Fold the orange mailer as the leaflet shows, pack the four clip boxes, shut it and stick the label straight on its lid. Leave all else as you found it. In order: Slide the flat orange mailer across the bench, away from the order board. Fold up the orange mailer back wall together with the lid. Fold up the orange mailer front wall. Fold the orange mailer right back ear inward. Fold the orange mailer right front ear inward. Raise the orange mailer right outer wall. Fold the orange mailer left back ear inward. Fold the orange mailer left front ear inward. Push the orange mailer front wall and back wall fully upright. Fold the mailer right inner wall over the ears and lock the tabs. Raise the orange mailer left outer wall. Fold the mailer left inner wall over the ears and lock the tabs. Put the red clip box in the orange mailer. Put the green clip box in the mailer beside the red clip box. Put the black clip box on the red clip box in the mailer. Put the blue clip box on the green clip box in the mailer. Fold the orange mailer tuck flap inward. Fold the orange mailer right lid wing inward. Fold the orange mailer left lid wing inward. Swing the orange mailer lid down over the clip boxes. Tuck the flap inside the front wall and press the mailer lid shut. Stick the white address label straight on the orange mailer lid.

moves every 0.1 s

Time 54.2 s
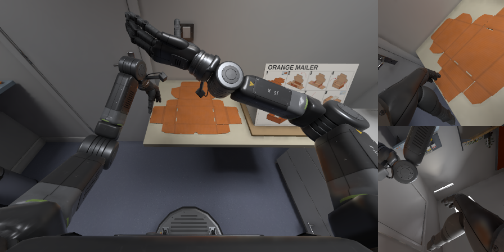C549 R481522357469454583409487459096t515488623i521606624m504606625r487607622l472604602e592565308 L457610378496597476482476405096t515512623i521394624m504394625r487393622l472396602e427595304

R545482544464513539500e494517499
R547494540465513538500e494518499
R548503537466513538500e494516499
R548511533468513537500e493514499
R551520532469516536500e493515499
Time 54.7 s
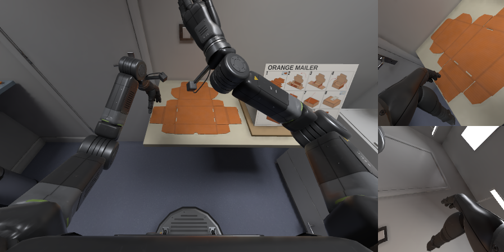C549 R505524376503501600435424503096t515488623i521606624m504606625r487607622l472604602e589573307 L457610378496597476482476405096t515512623i521394624m504394625r487393622l472396602e427595304

R560533538468521531500e492517498
R572551547464526521500e492519497
R577566545460526512500e492519496
R572577533457521508500e492520495
R561579517457515507500e491518495
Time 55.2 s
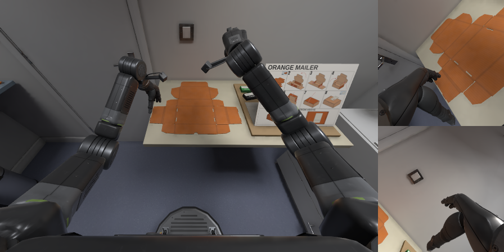C549 R544561396529572562483440578096t515488623i521606624m504606625r487607622l472604602e585582305 L457610378496597476482476405096t515512623i521394624m504394625r487393622l472396602e427595304

R549577502459510507500e492517495
R536571491462505508500e493515495
R527564484466502509500e494514495
R519555480470499509500e495512496
R512547478473497509500e495510496
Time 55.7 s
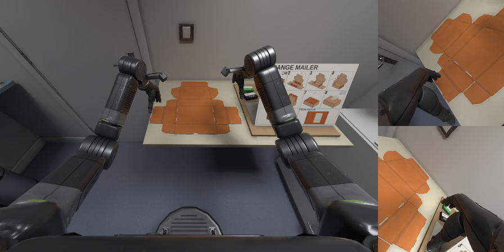C549 R559596388517598504492497600096t515488623i521606624m504606625r487607622l472604602e582590302 L457610378496597476482476405096t515512623i521394624m504394625r487393622l472396602e427595304

R507538478477496509500e495508497
R504528481482496508500e496506497
R502522483486497507500e497506498
R501515487490497506500e498504498
R500509491494498504500
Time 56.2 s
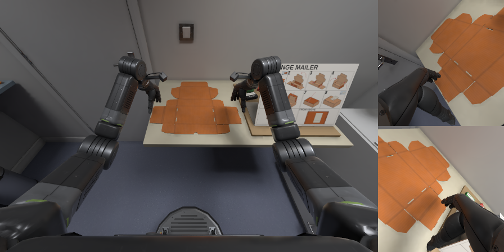C549 R561610378504597478484523596096t515488623i521606624m504606625r487607622l472604602e581595300 L457610378496597476482476405096t515512623i521394624m504394625r487393622l472396602e427595304

R500503495497499501500
R500500498499500500500
hold
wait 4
R499498498
hold
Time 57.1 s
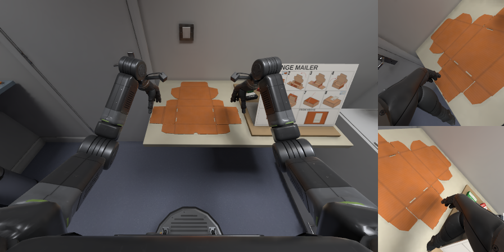C549 R561610378504597476484524596096t515488623i521606624m504606625r487607622l472604602e581595300 L457610378496597476482476405096t515512623i521394624m504394625r487393622l472396602e427595304

R500498498
hold
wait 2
Lt517491502i501493497m500497500
Lt548461497i502480490m500484497r499493498l499498499
Lt559431479i504471482m500471491r498479491l496494496
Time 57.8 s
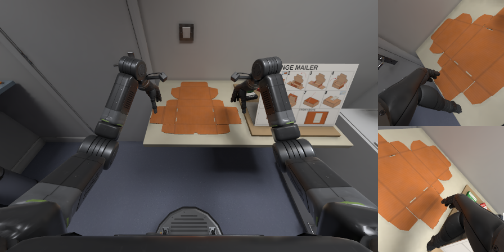C549 R561610377504597476484524596096t515488623i521606624m504606625r487607622l472604602e581595300 L457610378496597476482476405096t537500625i522387621m504388625r487391621l472395602e427595304

Lt536413459i505470476m500463482r497474486l492488490
Lt497423456m500471481r496474481l491486488
Lt481452471r497484486l492487487
Lt482478487m500494493r498490491
Lt490492495r499496496
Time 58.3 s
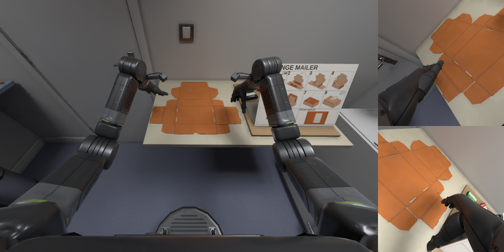C549 R561610377504597476484524596096t515488623i521606624m504606625r487607622l472604602e581595300 L457610378496597476482476405030t560399575i526360601m504348603r482356599l461379587e427595304

Lt494497499r500498498l499498497
Rt517509502i501507497m500503500r500501500 Ll500500499
Rt548539497i502520490m500516497r499508497l499502499 Ll500499498
Rt559569479i504529482m500532489r498521491l496506496 Ll500500499
Rt536587459i505530476m500532486r497525486l492512490 Ll500500499
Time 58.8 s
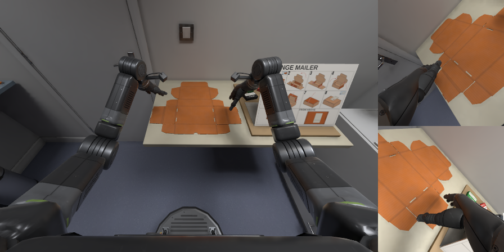C549 R561610377504597476484524596077t574538613i524629611m504631619r486622616l469608600e581595300 L457610378496597476482476405028t556396575i526360601m504347602r483355598l461381590e427595304

Rt497578456m500528481r496526482l491514488
Rt481548471m501514489l492513487 Ll499497497
Rt481521489m501508492r498509491 Li500497496l499496494
Rt488507498m500503496r499504495
R500501499t494504499l499502497 L500501500
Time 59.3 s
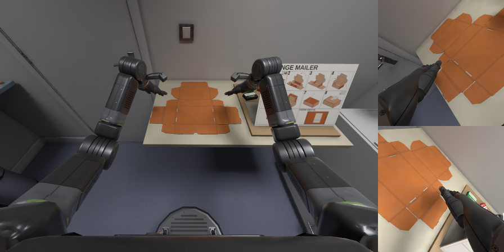C549 R561610377504597476484524596029t557603576i526640601m504652602r482644598l460622587e581595300 L457610378496597476482476405028t556396575i526360601m504347602r483355598l460379588e427595304

R500512504m500501499l500501499 L500511504
R500524509l500500499 L500523509
R499530511 L500530512
R500530511t501500500l500501499 L500530512e500501499
R500529511l500501499 L500530511501501501500e497499500
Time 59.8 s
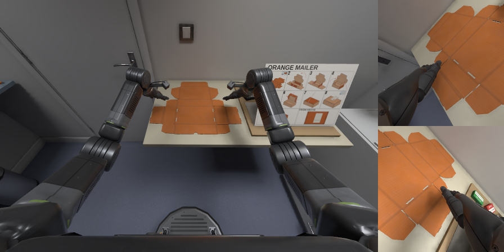C549 R561622382504597476484525596028t556604574i526640601m504653602r482645597l460623586e579597300 L457622383496597476482475405028t556396575i526360601m504347602r483355598l461380588e428596304

R500528510 L498528511e499499501
R499525508t499500500i500503496 L499525508
R500521505 L500520505
R500515502 L500516502
R499512498 L501512499
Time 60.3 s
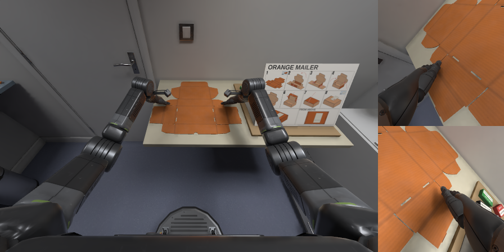C549 R561635386504597476484524596028t556604574i526640601m504653602r482645597l460623585e576598299 L457635387495597476482476405028t556396575i526360601m504347602r483355598l461380588e429596303

R494506491 L505507491
R490501486 L508502485
R492499486 L506499485
R496499489 L501499489i501497496m501500501
R498499489 L498499489
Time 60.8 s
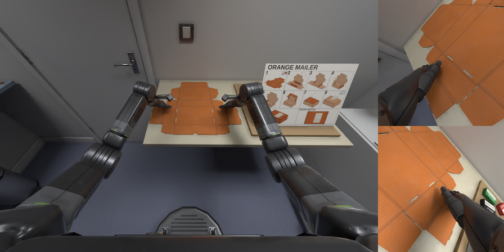C549 R558637381504597477484524596028t556604574i526640601m504654602r482645597l460623585e577603296 L459636382495597477482476405029t556396575i526360601m504346601r483355598l461380588e428601300

R497499485 L496499485
R495499479 L495499478
R494498474 L494499474
R493499471 L494499470m501502502
R493499469 L493499468
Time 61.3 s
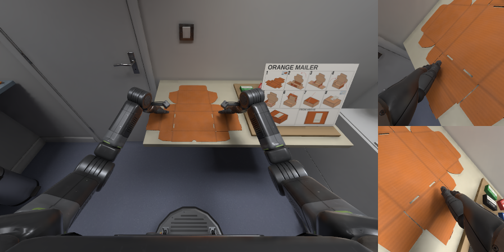C549 R555637369504597477484524596028t556604574i526640601m504654601r482645597l460623585e580609288 L456636370495597477482477404029t556396575i527359601m504346601r483355598l461380588e422607293

R493499468 L492500467499499500500
R493499467m501499501 L492500466m501501502
R493500467 L492500466
R493500468 L493499467m500502502
R493499470m500499501 L494499470m499504504
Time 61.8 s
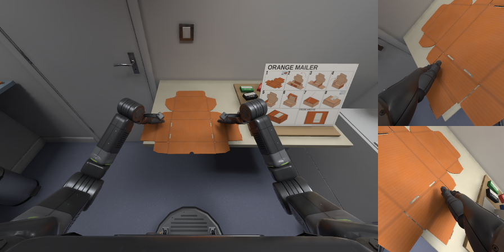C549 R552637354504597477484523596028t556604574i526640601m505654601r482645597l460623585e583616277 L453636355495597477483477404029t556396575i527359601m505346602r483355598l461380588e413614281

R494499473m500499502 L494500473m499502501
R495500478 L495501477m499500499
R496500482 L495501481m500499498
R497500487m500500501 L497501486m500499497
R498499492m500500499 L498501491m500499497
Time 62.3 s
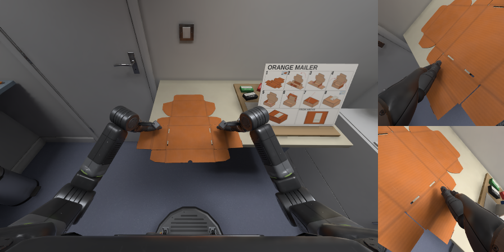C549 R549637344504597477484523596029t556604574i526640601m504655601r482645597l460623585e584619271 L450636344495597478482477404028t556396575i527359601m505348604r483355598l460380588e409616273

Rm500499501 Lm499500497
R500500498m500498502 Lm499500497
Rm500499500 Lm499501497
Rm500499501
Rm501500499 Li500497496
Lm501500502
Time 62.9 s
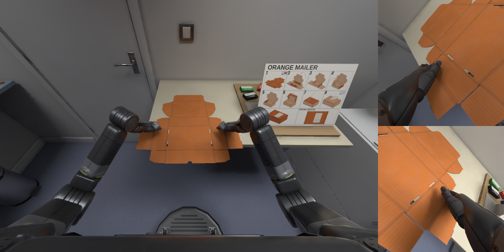C549 R549636343504597477484523596028t556604574i526640601m504653603r482645597l460623585e584620270 L450637343495597476482476405028t556396575i527359600m504348599r483355598l460379588e408617272

Li500497495
Rm500500498 L501499500i500497495
Rm500500498 Li500497494m500501502
Rm500500498 Li500497496m500501503
Rm500501497 L500500500i500499498m500500502
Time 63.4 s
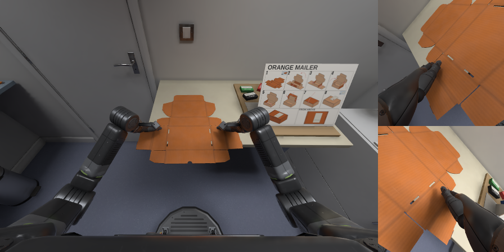C549 R549636343504597477484523596028t556604574i526640601m504653603r482645597l460623585e584620270 L450636343495597477483476404030t556396575i526356596m504347602r483355598l460379588e409617273

Rm500502495 Li500500501
R497494498500497500500m500503494 L496494505501501499500
R492481495502494502500m501503494 L488482515503504498500m501503503
R485479490504490503500m501500500 L483481524506508497500i500499499m501500499
R480490482506486504500m500498504 L482492528509511496500m500499498
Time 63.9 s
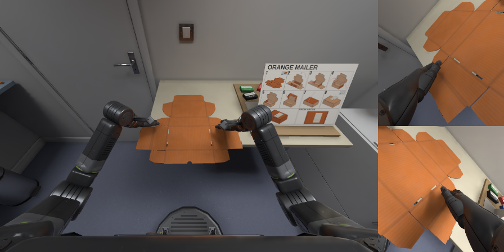C549 R546631340503598480476520595030t556604574i526641601m505657597r482645597l460623585e584619270 L447632349496598482476481405029t556396575i526356597m505349605r483355598l460379588e406614275

R477502476507484505500 L483504528510513495500
R477505475507484506500m499498503 L484508527511514494500
R477505475507484506500 L485509528512514494500
R477506476507484506500 L485510528512514495500
R477507476507484506500 L485510528512513495500
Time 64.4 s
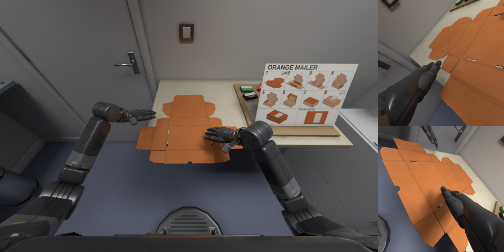C549 R535633330499600492450506587029t556604574i526641601m504654601r482645597l460623585e587623258 L439635363503600499455500411031t556396575i527355595m504347602r483355598l460379588e402612274

R477507476507484506500 L484510528512513494500
R478506476507484505500 L487511527512513494500
R478506476507484505500 L491513525512513494500
R478507477507484506500 L497517520511512494500
R478507477507484506500 L502518516510510493500
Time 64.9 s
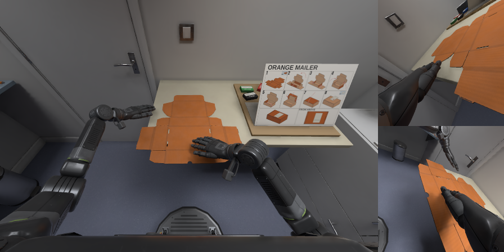C549 R521637317489599505426488566029t556604574i526641601m504654601r482645597l460623585e590624246 L434643379517597518435525428031t556396575i527355595m504347602r483355598l460379588e404610279

R478508477507484506500 L507518511508507493500
R478511477507485506500 L510518509508506494500
R483515482506488505500e502500482 L508514506506505495500
R491519490503493504500e500500484
R497518496e500499489 L501501500
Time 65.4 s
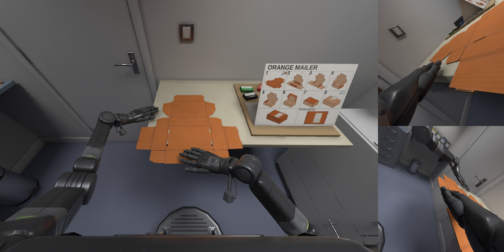C549 R511644308478597512414475545029t556604574i526641601m504654601r482645597l460623585e591624237 L437650384529592526432539438031t556396575i527355595m504347602r483355598l460379588e410611282

R500513499e501499494
R500509500501500500500
R500507500
R501507500
R501507500i500503497
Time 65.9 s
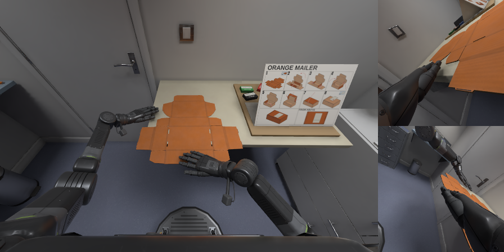C549 R510650308477597512414474545029t556604574i526641600m504654601r482645597l460623585e591624235 L437651384529592526432539438031t556396575i527355595m504347602r483355598l460379588e410611282

R501507500i501503496
R500507500i500501498
R500506500i500500499
Rm500499502
R500501499r500499501
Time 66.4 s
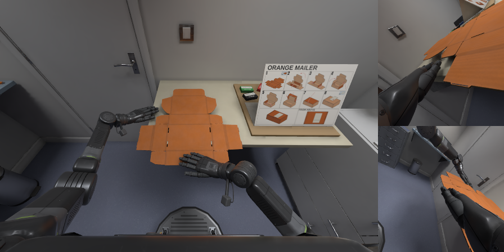C549 R510653308477597513414474545030t556604574i527643597m504654601r482646596l460623585e591624234 L437651384529592526432539438031t556396575i527355595m504347602r483355598l460379588e410611282

hold
Rm501500500r501499502
Rm501499501
L505499503
Rm501500500 L512499509
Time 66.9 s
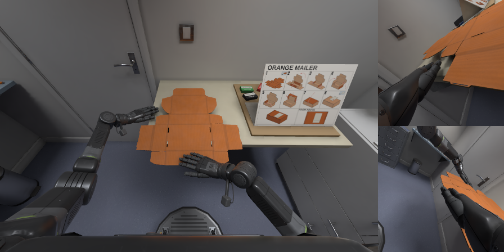C549 R510653308477597513414474545030t556604574i527643597m505654602r482646597l460623585e591624234 L437651384529592526432539438031t556396575i527355595m504347602r483355598l460379588e411611283

Rr501498502 L518499514
Rm500500499 L520499516
Rm499499501 L520499515
Rr500499501 L519499515
R501496500 L515499512
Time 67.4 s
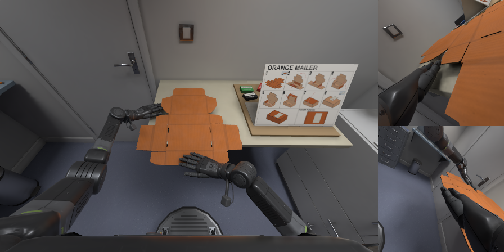C549 R510653308477597513414474545030t556604574i527643597m505654602r483645597l460623585e591624234 L447651392529592526432539438031t556396575i527355595m504347602r483355598l460379588e418608291

R500490500500500501500 L508499505
R499484501500500502500 Li500501501
R498481502501501502500
R494484512502502502500r500500499
R488492528502505503500 Li501500499
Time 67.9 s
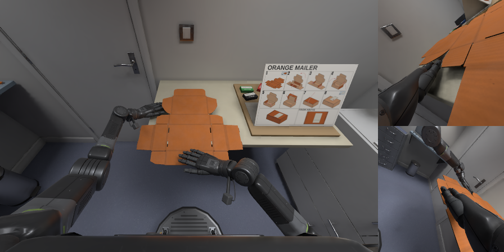C549 R509646310475596514416471545030t556604574i527643597m504653602r483644598l460623585e591624236 L449651393529592526432539438030t556396575i526356597m504347602r483355598l460379588e419607292

R483498540501507503500 L500499500
R481501544502508503500e466512525 Li501501500
R481503543502508503500
R482505539502507503500
R486508530502506502500 Li499499500
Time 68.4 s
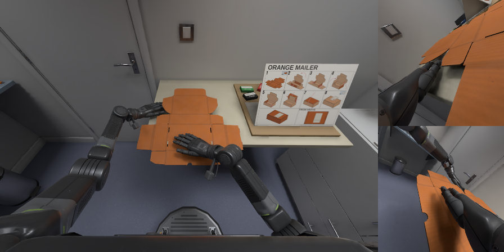C549 R501647330472594519423466554030t556604574i527643597m504653602r483644597l460623585e576629249 L449650393529592526432539438029t556396575i527358597m504347602r483355598l460379588e419607292

R493512516
R499515505502501501500
R501514500m500500499r500501500
R501512498r499501500
R501508498i500499501m500498502r499499502
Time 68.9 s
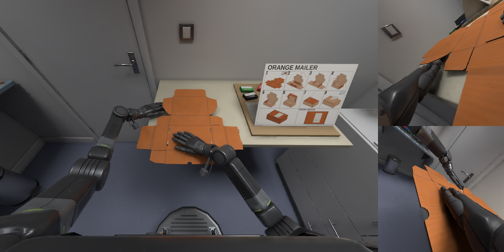C549 R498653337470592524427462556032t556604574i526645595m504656599r483647595l460623585e573630250 L449650393529592526432539438030t556396575i526357598m504347602r483355598l460379588e419607292

R501505498499500500500i500499502m500498502 Li501499498
Rm500498502
Ri501498503m500498503
R501503499498500498500
Ri501498502r500497503
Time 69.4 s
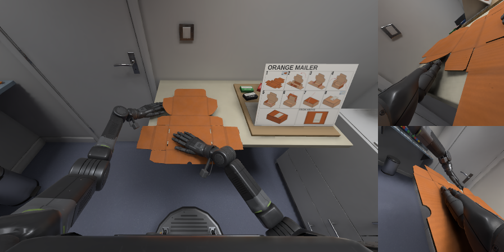C549 R497653337469592524427461556032t556604574i527645595m504656598r482647595l460623585e573630249 L449650393529592526432539438029t556396575i527358598m504347602r483355598l460379588e419607292

Rm500496506r500497504l500499501
Ri500497503m500495506r500496505 Li500499499
Ri500496504 L501495501503502497500
Rm500497504r499497503 L502490503507505492500
R502504498i500497504m500495505 L503482502510508488500i500498498
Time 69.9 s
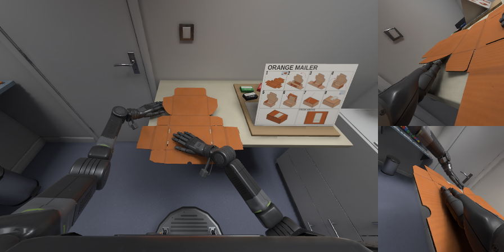C549 R497653337469592525427460556031t556604574i527644596m504655600r482646596l460623585e573630250 L450649394534589529432545442029t556396575i527358598m504347602r483355598l460379588e420607293

Ri500496505m500494506r499497503 L502473499510510487500
Ri500497504r500495505 L501466492507513490500i500497497
Rm500494507r500494506 L500461485505516493500
Rm500494507 L498460480502517497500
L496462477499518502500i502497496
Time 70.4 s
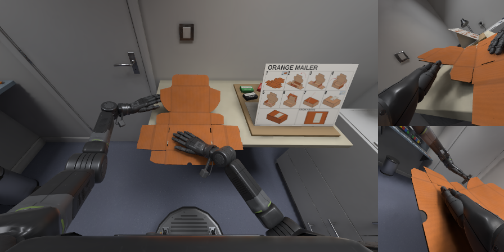C549 R497652337468591526428459555030t556604574i527643597m504655600r483646595l460623585e574630249 L450632389554579528429561465030t556396575i525357598m504347602r483355598l460379588e417603295

Rm500493507 L495465476498518506500l500501500
Rm500493508 L495469474497518508500i503497496
Rr499494507 L496474470497517510500i503497496
Ri501498502m500493508r499495506 L496478465497516511500l499496495
Rr500494507 L496484461498512511500i503498497
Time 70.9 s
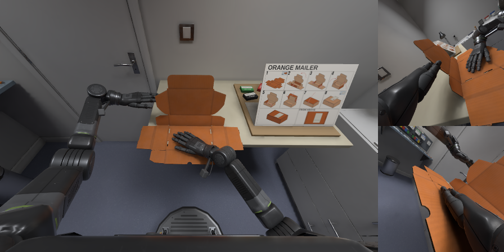C549 R497653337468591525428460556030t556604574i527643597m504654602r482645597l460623585e574630249 L448618376548587510414549485030t556396575i525356596m504347602r483355598l461382591e410598295

Rr500495505 L497491457498508511500i504499498
Ri500498502 L497497455498505511500e477512471
Rm500494506r500496504 L498502457499502510500
L498507460499501509500
L499510465499501508500
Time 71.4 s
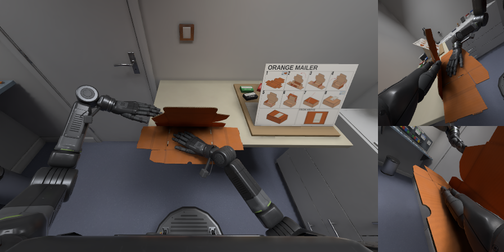C549 R498653337469592525427460556029t556604574i527643597m504653603r482644599l460622585e574630250 L444617352529596503405529492031t556396575i527355594m504347602r483355598l460380588e399604281

Ri500499501 L500513471499501507500
Rr500497504 L500514477499500505500i502500500
L500515480499500504500
Rr500497503 L500515482500501503500i501500501
Rm500495505r500497503 L501511486500501502500i501501501
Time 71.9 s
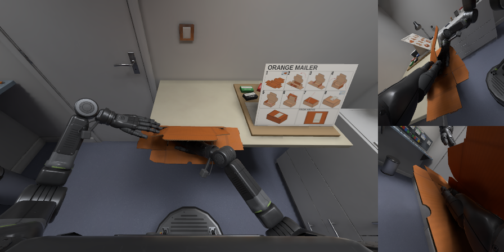C549 R497653337469592525427460556030t556604574i527643597m504653602r482644599l460622585e574630250 L443624340520598502402520492031t556396575i528355594m504347602r483355598l460379588e394608270

L501505493i501502503
Li502503504
hold
Rr500498503
Li502501501
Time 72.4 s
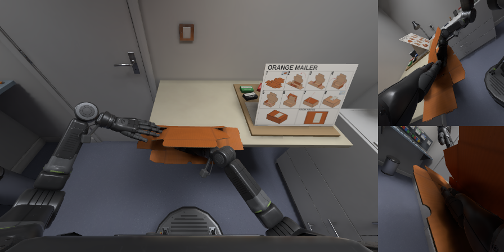C549 R497653337469592525427460556030t556604574i527643597m504653602r482644598l460622585e573630250 L443626337520598501402520492031t556396575i527355596m504347602r483355598l460379588e393608268

Rr500498502 L502495508500500499500i502501501
Rm500494506 L502485521501500497500
Rr500497503 L503478533501501494500i501502502
Rr500499501 L503478539501501492500i500502502
Rm500494506 L503481543501500491500i500502502
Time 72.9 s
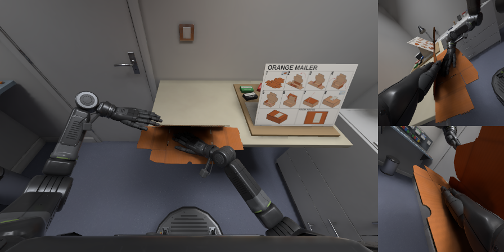C549 R498653337469592525427460556029t556604574i527643597m504653602r482644599l460622585e573630250 L444619349528596502404528493030t556396575i528357597m504347602r483355598l460379588e398605279

Rr500499500 L504486546501499490500i499502502
Rr500499500 L504494547501497489500
Rm500494506r500499499 L504502548502493488500
Ri500500501r500499499 L503510545503489488500i500499499
Rm500494507r500500498 L501517539503487489500
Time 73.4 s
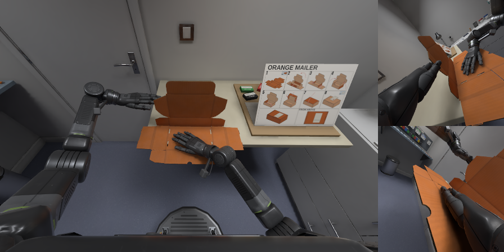C549 R497653337469592525427460556029t556604574i527643597m504653602r483644599l460622585e573630249 L447617373547588507413547486029t556396575i527358598m504347602r483355598l460379588e408598295

Rr500501496 L495521533503485489500
Ri500497503m500495506r500502495 L486522526504486490500
Ri500496504r499502495 L476517515503489496500
Ri500497503r500501498 L467506502500493504500
Ri500499501m500494506r500498503 L466494491496497511500
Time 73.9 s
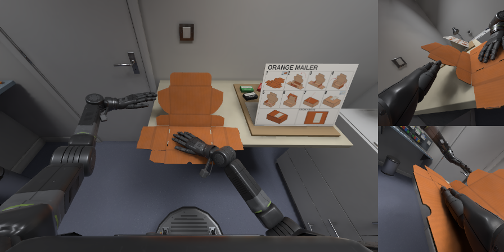C549 R497653337469592525427460556030t556604574i527644597m505654602r482646594l460622585e573630249 L438625384553582520423557471030t556396575i527357598m504347602r483355598l460379588e410596297

Rr500498504 L470488484494499516500
Rr500498504 L477485482493500518500
Rm500494507r500498503 L480485481493501518500
Ri500498502r500499501 L485488485495501514500
Rm500493507 L493493493
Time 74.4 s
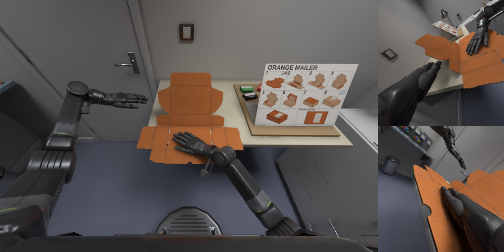C549 R498653337469592525427460556031t556604574i527644596m505654601r482645597l460622585e574630250 L424620376527596511410529467030t556396575i527357598m504347602r483355598l460379588e399594292

Rm500494507
Rm500493507r500499502 L501499500499500500500
hold
Ri500498503m500494507
Rm500493507 Lt503501500i499501501l501500500
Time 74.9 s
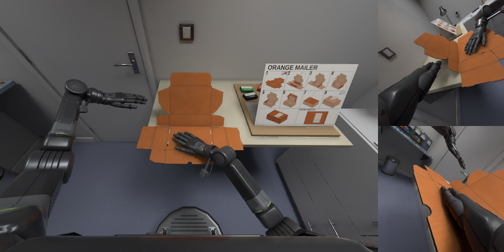C549 R498653337469592525427460556030t556604574i527644596m505654601r482645597l460622585e574630249 L423619375525596510410527466030t556396575i527357598m504347602r483355598l460379588e399594292

Ri500497503r500500501 Lt518518511i498509510m500506506r500502502
Ri500499501 Lt521547529i496522519m500517514r502511510l501501501
Ri500498501r500498502 Lt499575544i495531522m500532519r503524519l504505505
Ri500498502r500499501 Lt457589539i496522514m500533514r504530519l507508508
Rr501496504 Lt446570521m500527509r503520511l508509508
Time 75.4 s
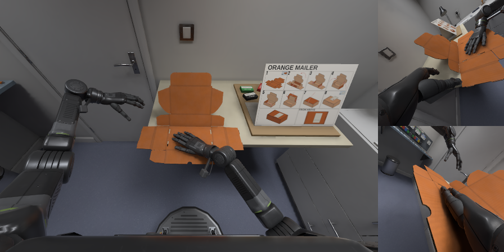C549 R498653337469592525427460556030t556604574i527643597m505653602r482644598l460622585e574630250 L424619375526596510410527466073t562470620i522386621m504378622r486378616l466386595e399594292

Ri500497503m499494507r500500499 Lt456541504i499508504m500515504r502514506
Rr500500499 Lt479518497r501507502l503505504
Rr500500498 Lt490507498i500504502l502503502
Ri500497503r500500498
R502499497r500500497 L510494494500504500500t498493501i500510501m500506500r500506500l501504502
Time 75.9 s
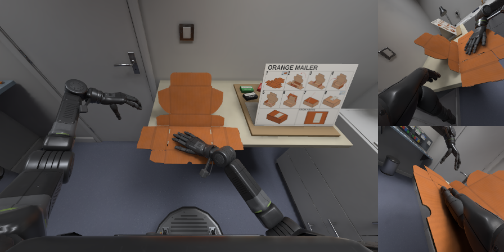C549 R497653337469592525428460556029t556604574i527642597m504653603r482644599l460622585e574630250 L424619375526596510410527466096t516512623i521394624m504393626r488393621l472396602e399594292

R502488495i500497504m500495506 L525485481500510501500t499489501i500512501m500512500r500511500l501508504
R502483484497499497500m500495505r500500498 L537477471500514501500t500487501i500511500m500511500r500513500l500508504
R502485467498498497500i500502498m501498502r500500501 L540475468500515501500t500495500m500510500r500506500
R502491452498498497500i500503496m500502497e505502467 L544478470499513503500t500496500i500503500m500504500r500505500l500505502
R502495447498498497500m500505494r500500501e505501462 L549484474499510506500i500502500m499500500
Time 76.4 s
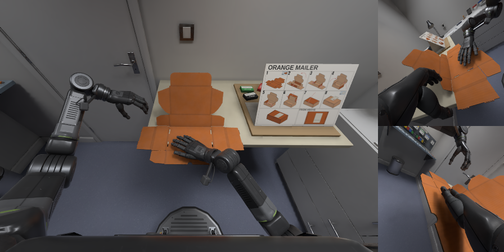C549 R498647324472594521425465556027t556604574i527642598m504649607r482644598l460622585e575630242 L441610362524597504404525487076t515499624i521408625m505408626r488406621l472405607e400597290

R501496447498497497500i500502498m500505495e506498462 L553491481498505509500t500491501i500505501m499500500
R501496448498497497500r500501499e507496462 L556496487498501512500t500499500i500500501m500502500
R501496448497497497500 L558501492498499513500i500499500
R502497448497498498500m500501498 L559504494499499512500
R501504457498498499500 L557506496499499509500
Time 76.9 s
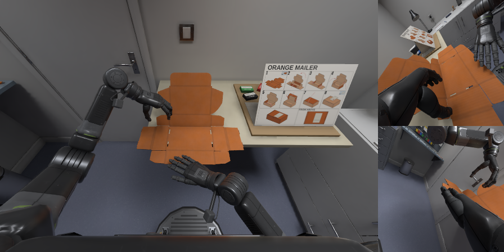C549 R498646297476596517421471554030t556604574i527644596m504654602r482645597l460622585e579628222 L469609355504600500401504490072t515496625i521410626m504409626r488408621l472407608e411598297

R500516472 L556509497t500501500
R500525487500499501500m500501498 L549517499500499501500
R500529496501499501500m500502497 L536527501
R500524500501500501500 L522535501
R499512501m500503497 L509540500
